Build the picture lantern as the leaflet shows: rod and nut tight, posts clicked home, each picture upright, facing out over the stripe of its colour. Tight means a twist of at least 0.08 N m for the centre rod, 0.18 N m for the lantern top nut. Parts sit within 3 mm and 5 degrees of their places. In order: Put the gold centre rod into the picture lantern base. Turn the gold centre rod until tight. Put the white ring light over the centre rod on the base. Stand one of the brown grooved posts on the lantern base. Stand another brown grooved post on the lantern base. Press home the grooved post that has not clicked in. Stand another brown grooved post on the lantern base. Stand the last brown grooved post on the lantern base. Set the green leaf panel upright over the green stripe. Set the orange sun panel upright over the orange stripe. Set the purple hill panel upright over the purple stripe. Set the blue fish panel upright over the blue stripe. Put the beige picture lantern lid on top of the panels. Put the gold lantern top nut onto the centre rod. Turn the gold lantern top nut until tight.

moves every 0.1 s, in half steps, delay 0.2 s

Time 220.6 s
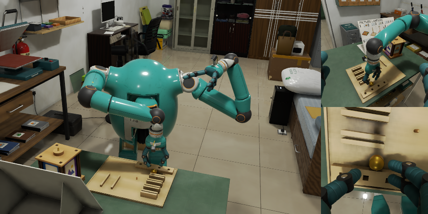C524 R502703548499600501400499507038t500472646i512527647m488527646e431627556 L549616583427530439436498576126t500575645i512426647m488426647e615669620

R500534500i500494500
R500524500m500495500
R500512500t500504499i500497499m500498500
Rt500501500i500499500m500498500
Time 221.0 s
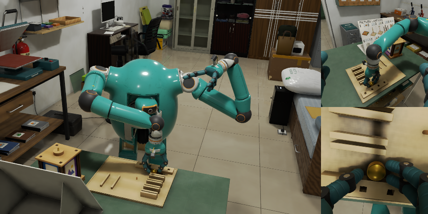C524 R502711548499600501400499507030t500476646i512523647m488524646e431632556 L548616583427530439435498576126t500575645i512426647m488426647e615669620

hold
Rt500503500i500496500m500496500
Rt500505500i500495500m500496500
Rt500505500i500495500m500495500
Rt500501500i500499500m500499500
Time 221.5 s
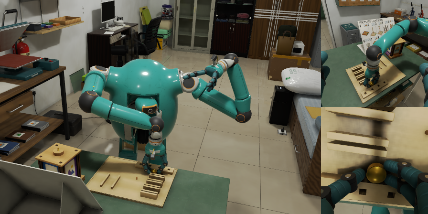C524 R502712548500600501400499507025t500478645i512520647m488521646e431633556 L548616583427530439436498576126t500575645i512426647m488426647e615669620

Rt500505498i500496498m500496499
Rt500509496i500492497m500493497
Rt500513494i500490496m500490496
hold
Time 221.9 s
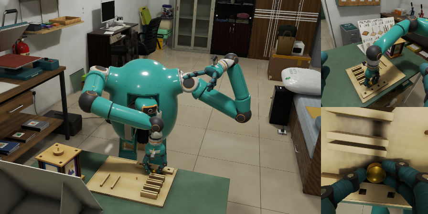C524 R502712548500600501400499507020t500481645i512518647m488519647e431633556 L548616583427530439436498576126t500575645i512426647m488426647e615669620

Rt500512496i500490497m500490497
hold
hold
R500482500i500491497
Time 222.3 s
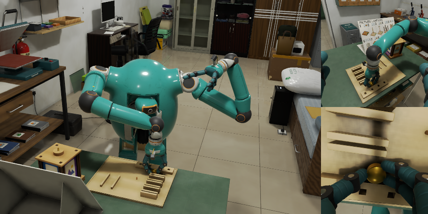C524 R502712548500600501400500507018t500482645i512517646m488519646e431633556 L548616583427530439436498576126t500575645i512426647m488426647e615669620

R498460499500498500500
R491434499500494500500
R481420497500488500500
R461418491500478500500
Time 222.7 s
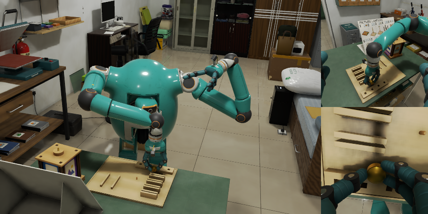C524 R502706548500600501400500506018t500482645i512517646m488519646e431630556 L549616583427530439436498576126t500575645i512426647m488426647e615669620

R437428487502466501500
R416444482502454501500e418466511
R400456477500444500500e407474517
R394464475500440500500e402482524
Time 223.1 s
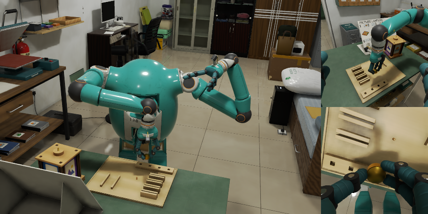C524 R491689546500600501401500485018t500482645i512517646m488519646e421621557 L549616583427530439436498576126t500575645i512426647m488426647e615669620

R393466477500440500500
R390468478502440501500
R391466476502438501500
R391466476500438500500
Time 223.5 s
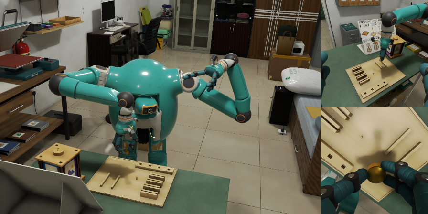C524 R467681541500600501417500444018t500482645i512517646m488519646e399616562 L548616583427530439436498576126t500575645i512426647m488426647e615669620

R391468476500438500500
R391468476499438502500e435488548
R391468476501438503500e441486550
R391466476502438501500
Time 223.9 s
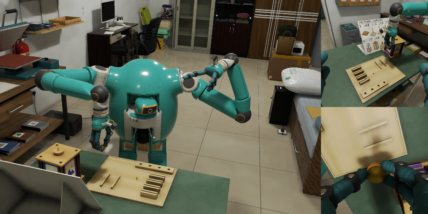C524 R443674535500600501452501412018t500482645i512517646m488519646e381615572 L548616583427530439436498576126t500575645i512426647m488426647e615669620

R391466476502440501500
R396468476499442502500
R405472480499444502500
R425478484499454502500
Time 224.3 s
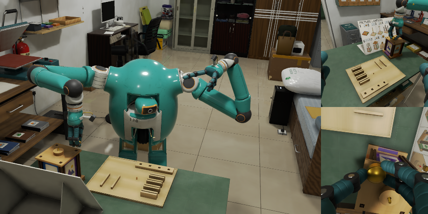C524 R419666530499600502496502400018t500482645i512517646m488519646e369613582 L548616583427530439436498576126t500575645i512426647m488426647e615669620

R446488488502468501500
R467506492502482501500
R486518496499492502500
R496514499499496502500
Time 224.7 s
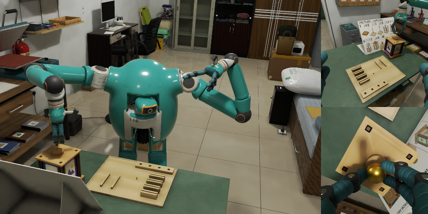C524 R404663527499600502526502403018t500482645i512517646m488519646e364613588 L548616583427530439436498576126t500575645i512426647m488426647e615669620

hold
R500500500
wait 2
R500504500498494499500
R498508499498488499500
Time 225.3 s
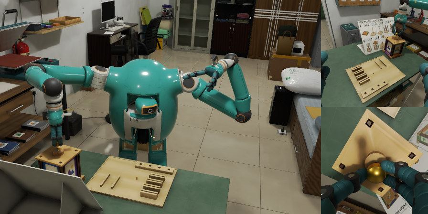C524 R403665527498600502528502404018t500482645i512517646m488519646e364614588 L548616583427530439436498576126t500575645i512426647m488426647e615669620

R498510499498488499500
R500510500500492500500
R500508500500496500500
R500510500
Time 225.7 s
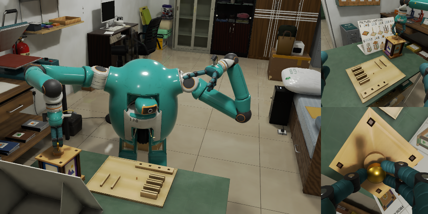C524 R402667527499600501535501406018t500482645i512517646m488519646e363615589 L548616583427530439436498576126t500575645i512426647m488426647e615669620

R500510500e499498502
R500510500e499498502
R500508500e499500502
R500508500
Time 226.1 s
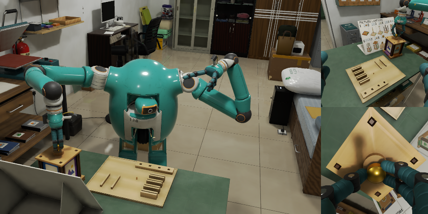C524 R402669527499600501536501407018t500482645i512517646m488519646e363615589 L548616583427530439436498576126t500575645i512426647m488426647e615669620

R500508500
R500498500 L500500500
hold
hold
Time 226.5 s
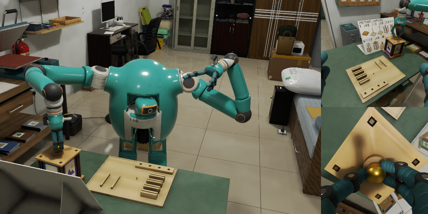C524 R403671527499600500536501407018t500482645i512516646m488518646e363615589 L549616583427530439436498576126t500575645i512426647m488426647e615669620

hold
hold
hold
R501500498500548500500
R501500498500598500500
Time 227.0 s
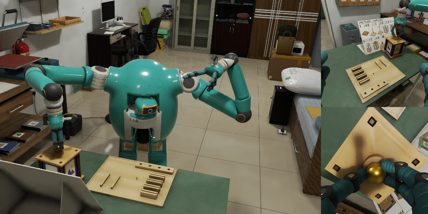C524 R403670527499600501536501407018t500482645i512517646m488518646e363615589 L548616583427530439436498576126t500575645i512426647m488426647e615669620

R501502498501614498500
R501502498501616498500
R501504498501616498500e502490501
R501504498500616500500
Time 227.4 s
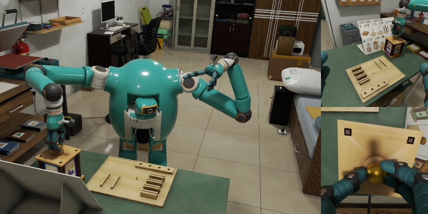C524 R403671527500600501469501405018t500482645i512516646m488518646e363615589 L549616583427530439436498576126t500575645i512426647m488426647e615669620

R499504497500616500500
R499504497501616498500
R499504497501616498500
R499504497501616498500
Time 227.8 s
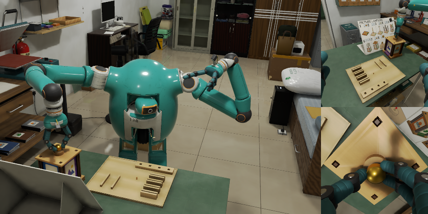C524 R403671526500600501407501464018t500482645i512516646m488518646e363614589 L549616583427530439436498576126t500575645i512426647m488426647e615669620

R498504499501616498500e501490503
R497504498500616500500
R498504499500614500500
R498504499501616498500
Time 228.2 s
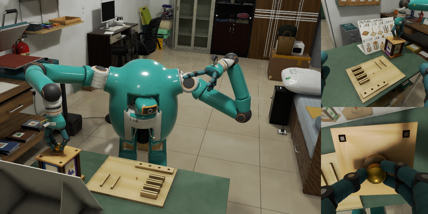C524 R403671526501600500413501549018t500482645i512516646m488518646e363613589 L549616583427530439436498576126t500575645i512426647m488426647e615669620

R498504499501616498500
R497504501501616498500
R497504501500616500500e499492504
R497504501500614500500
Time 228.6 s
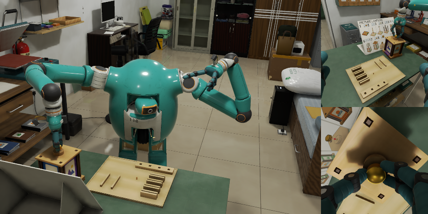C524 R402671526501600499482501598018t500482645i512516646m488518646e363612590 L548616583427530439436498576126t500575645i512426647m488426647e615669620

R499504502501614498500
R499504502501616498500
R499504502501616498500e502492501
R499504502500616500500
